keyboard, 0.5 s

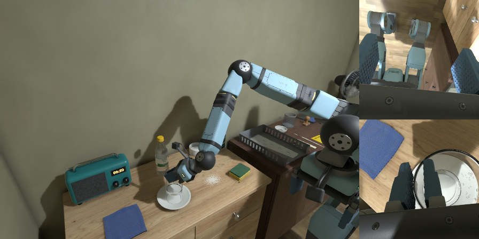R -51 555 629, -79 59 18, 30 11 95, 14. L 304 364 319, 0 100 0, -51 0 86, 94. Camera 694, -1 43 90, 100 2 0

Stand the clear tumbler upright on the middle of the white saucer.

R> a1 f13 s17 i8 q6 l3 x14
